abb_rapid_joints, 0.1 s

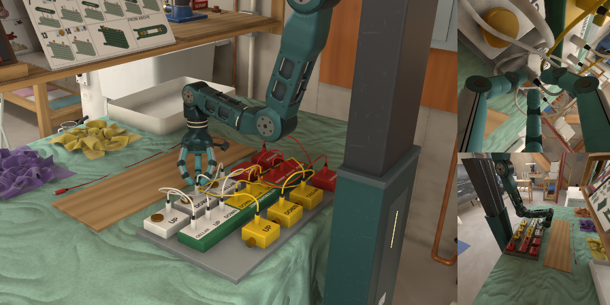R joints 2 8 93 4 -105 -128, 352 77 874, -44 56 -70, -40 57 71, 21, tips 0 -19 152, 16 9 153, -16 9 152. Torso joints 770. Base. Camera -465 1075 1549, 53 -74 -42, -81 -59 2
MoveAbsJ [2.1,7.9,92.9,3.6,-105.3,-127.7], vmax, fine, tool0;
g_MoveTo 20.7;
Set_thumb [0.0,-18.5,152.5];
Set_index [16.2,9.4,152.6];
Set_middle [-16.2,9.3,152.2];
Set_torso [770.1];
Set_base [0.0,0.0,0.0];

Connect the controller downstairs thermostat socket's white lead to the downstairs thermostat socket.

MoveAbsJ [1.7,7.4,93.0,3.7,-104.8,-127.3], vmax, fine, tool0;
g_MoveTo 20.9;
Set_thumb [0.0,-18.4,152.4];
Set_index [16.3,9.0,152.7];
Set_middle [-16.3,8.8,152.2];
Set_base [-0.1,0.0,0.0];
